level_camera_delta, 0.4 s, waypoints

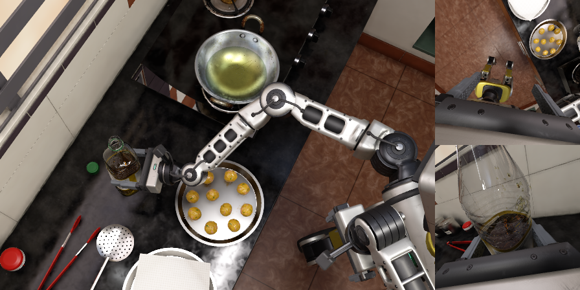R -214 1280 407, -96 24 15, 18 10 98, 82. L 286 976 150, 0 100 0, -30 0 95, 110. Camera 1436, 4 94 35, 100 -4 0

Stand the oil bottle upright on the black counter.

R496530490511487502490 L501500500
